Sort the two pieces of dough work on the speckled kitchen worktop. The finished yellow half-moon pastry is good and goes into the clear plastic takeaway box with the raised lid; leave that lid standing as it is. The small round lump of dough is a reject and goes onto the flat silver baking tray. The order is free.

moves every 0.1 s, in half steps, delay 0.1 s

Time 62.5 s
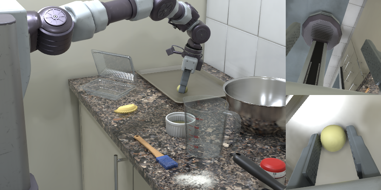C521 R535652658478598502511500599046e509558607 L357589634500600500592500540104e333514577

hold
hold
hold
R499476497
R496450494500498500496
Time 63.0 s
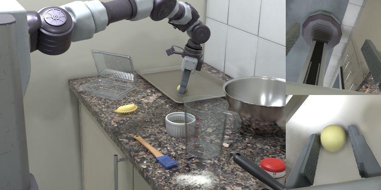C521 R535651658478598502511500599046e510557607 L358589634500600500592500540104e333514577

R479434480502492501500
R459436460499484502500
R441456444499476502500
R433482435499470502500e530460436
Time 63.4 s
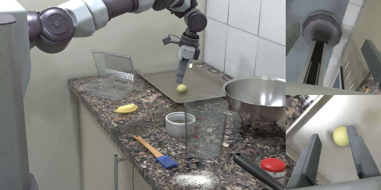C521 R529639652477597501502499600042e513547599 L357589634500600500592500540104e333514577

R428500427499466502500e529464434
R420504418497464501500e525466434
R413504413497462501500e519468439
R412504413499462504500e511468449
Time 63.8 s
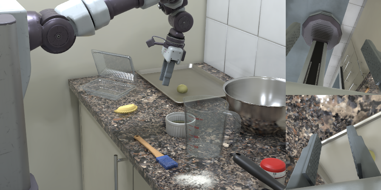C521 R513639637477597495477500597042e519541586 L358589634500600500592500540104e334514577

R413502413499462504500e506470458
R415504416499462504500e504474463
R423504423499466502500e500480475
R437502438499472502500
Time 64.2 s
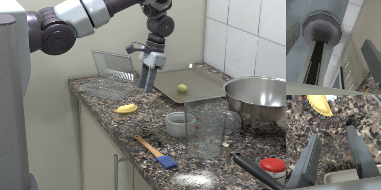C521 R497640621478597489454500589042e520535578 L358589634500600500592500540104e334514577

R457502458499482502500
R480502478
hold
R499500497
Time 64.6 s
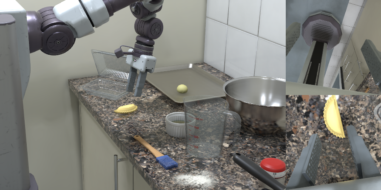C521 R492640616478597487447499585042e520534576 L358589634500600500592500540104e334514577

hold
R497502497500498500500
R490516492
R481532487500496500500
R476546483
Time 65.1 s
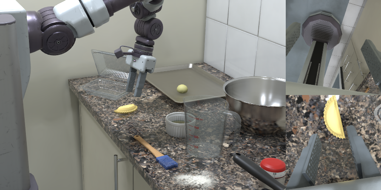C521 R491642615478597486446500584042e520536577 L357589634500600500592500540104e333514577

R478548484500498500500
R481546487
R488540492500500500493
R494528494
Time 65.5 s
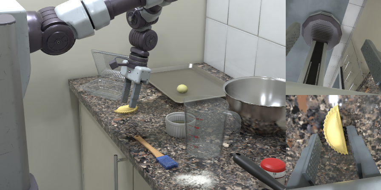C521 R487651613478597486445500583042e522542580 L358589634500600500592500540104e334514577

R497516497500500500489
R499508497
R499504497501500498495
hold
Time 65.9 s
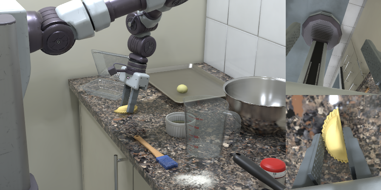C521 R486654613478597486445500583030e522544581 L358589634500600500592500540104e334514577

R499502497
hold
hold
R499488497500502500500
R498474499500504500500
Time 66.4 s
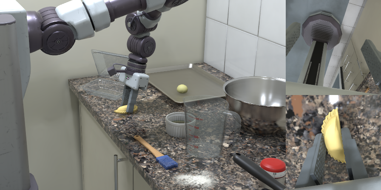C521 R486653613479597486445500584026e522543581 L358589634500600500592500540104e334514577

R496460507500508500500
R489456513502514501500
R489462513502516501500
R490474511502514501500
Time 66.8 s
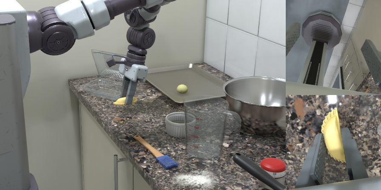C521 R485645615477597488452499588026e521538578 L358589634500600500592500540104e334514577

R494488506499508502500
hold
hold
hold
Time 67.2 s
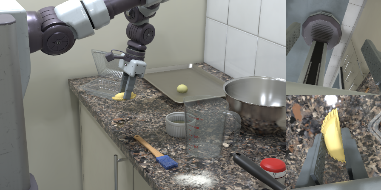C521 R484644616476596489455499589026e521538578 L358589634500600500592500540104e334514577

hold
R495500502502510501500
R489500509502522501500
R483498513502530501500
R479498518502536501500
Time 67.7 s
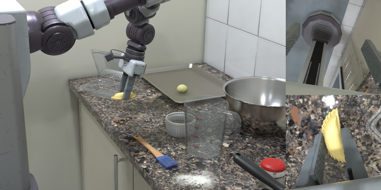C521 R483644618475596492464499593026e522539577 L358589634500600500592500540104e334514577

R478500520504540501500
R480500521504542501500
R480500523504542501500
R480498523504542501500
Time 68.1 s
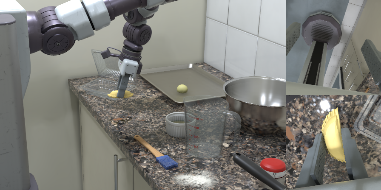C521 R479643622473596501491497600026e522540576 L358589634500600500592500540104e334514577

R480498523504540501500
R481498523504540501500
R483498526504540501500
R483498526503542503500
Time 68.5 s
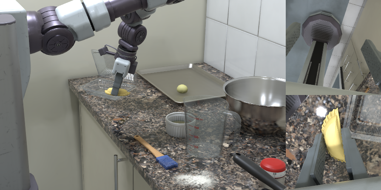C521 R475643627474596511520494598026e523542576 L358589634500600500592500540104e334514577

R483500524503542503500
R483500524504542501500
R483498524502540501500
R485498525504540501500
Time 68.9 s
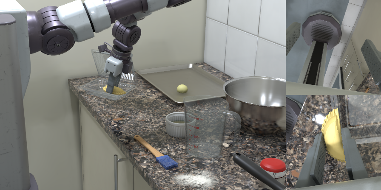C521 R472643633477595520547493588026e523545579 L358589634500600500592500540104e334514577

R487500525504542501500
R487498525504542501500
R487498525504542501500
R487498525502542501500
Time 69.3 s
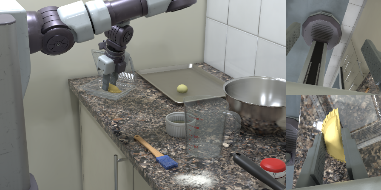C521 R469642639484595529573492568026e523551583 L358589634500600500592500540104e334514577

R487500527502542501500
R487500525504540501500
R492500518504530501500
R494498513502522501500
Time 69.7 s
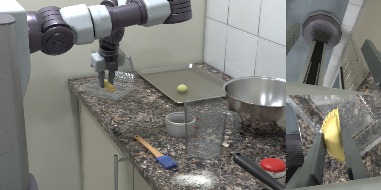C521 R467642644491594533587492548026e522562590 L358589634500600500592500540104e334514577

R495498509502518501500
R496500507502516501500
R496502507502516501500e488538523
R494502506500514500500e486520523 Le504500501
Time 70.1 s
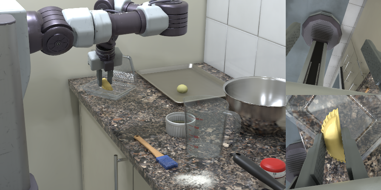C521 R466642646494594535593492537026e520571593 L358589634500600500592500540104e333514577

R494500506500512500500e490506522
R496498507500512500500e490492518 Le502502501
R496498507502510501500e492490516
R496498505502510501500e492490516
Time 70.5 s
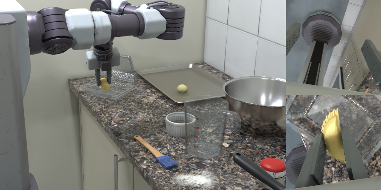C521 R465642648497594535595492529026e518571597 L358589634500600500592500540104e333514577

R497500503500510500500e490488516 Le500498500
R497500503500512500500e490488516 Le503500499
R497498508502514501500
R497498509502516501500e486486523 Le506500500
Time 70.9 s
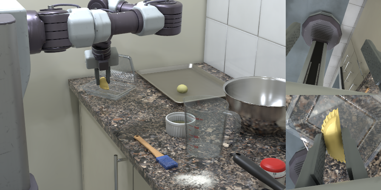C521 R465642649499593536597492521026e516569600 L358589634500600500592500540104e333514577

R497500508501514498500e487486519
hold
hold
hold
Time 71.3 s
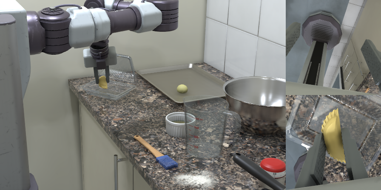C521 R464641651503593536599492514026e514567602 L357589634500600500592500540104e334514577

R504516501
R508532509
R511542512502500501500
R511540512
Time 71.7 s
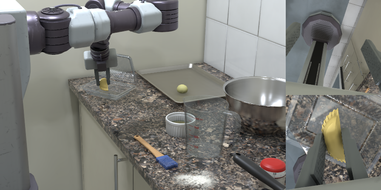C521 R465646652503593536599492514026e515569602 L358589634500600500592500540104e334514577

R508534507
R503526503
R500516500
hold
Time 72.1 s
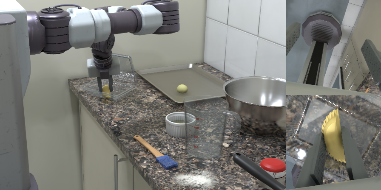C521 R467652654502593537599492514026e515570601 L358589634500600500592500540104e334514577

hold
hold
R499498497500500500512
hold
R499500497
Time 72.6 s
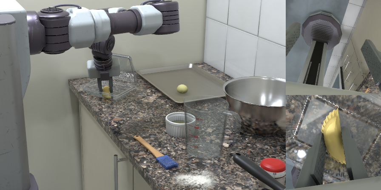C521 R467652654502593537599492514032e515570601 L358589634500600500592500540104e334514577

hold
hold
hold
R498490495
R495470490
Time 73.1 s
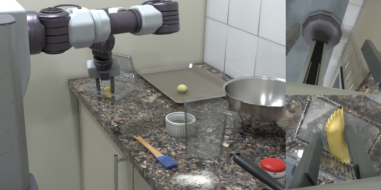C521 R467652654502593537599492514038e515570601 L358589634500600500592500540104e334514577

R492458487
R491460484
R491466484
R492468487
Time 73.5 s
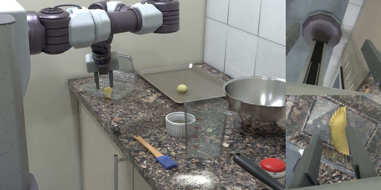C521 R466645652502593537599492514038e515568601 L358589634500600500592500540104e334514577

R490466486e496474505 Le504500501
R490466486500500500540e495462502
R489460483500500500540e496452501
R489458482498500499540e496448501
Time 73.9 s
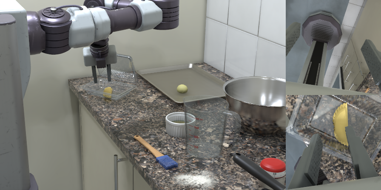C521 R464638650502593537599492514042e515562601 L358589634500600500592500540104e333514577

R489456482500500500535e492450499
R489456482e493446496
R490456480e491450495
R489454482e491452495
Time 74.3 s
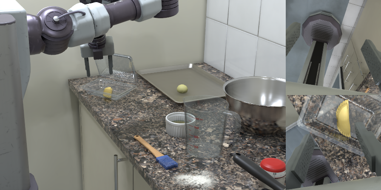C521 R462629646502593537599492514077e514552600 L358589634500600500592500540104e334514577

R491466484e491464497
hold
R498498495
hold
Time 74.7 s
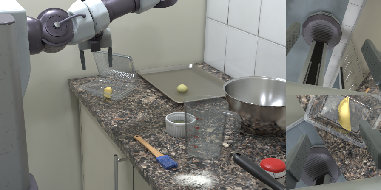C521 R461623644502593537599492514081e513548600 L358589634500600500592500540104e334514577

hold
hold
hold
hold
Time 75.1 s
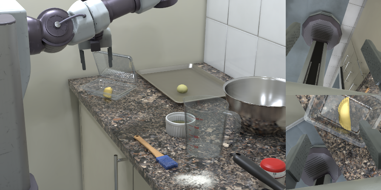C521 R461623644502593537599493514081e513548600 L358589634500600500592500540104e334514577

hold
hold
hold
hold
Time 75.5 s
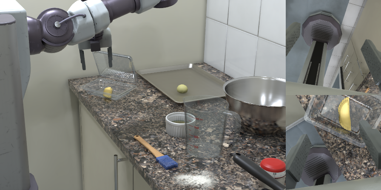C521 R461623644502593537599493514081e513548600 L358589634500600500592500540104e334514577

done
